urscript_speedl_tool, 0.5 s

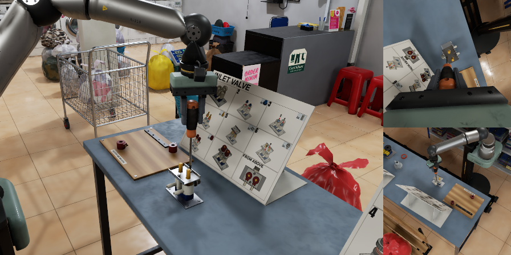R 11 353 802, 0 100 0, -97 0 -22, 32. Base. Camera 582, 1 43 90, 100 -3 0

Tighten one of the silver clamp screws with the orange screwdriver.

speedl(in_tool([0.000, -0.001, 0.000, 0.00, 0.00, -1.14]), a=5)
rq_move(194)
set_base([0.000, 0.000, 0.000])
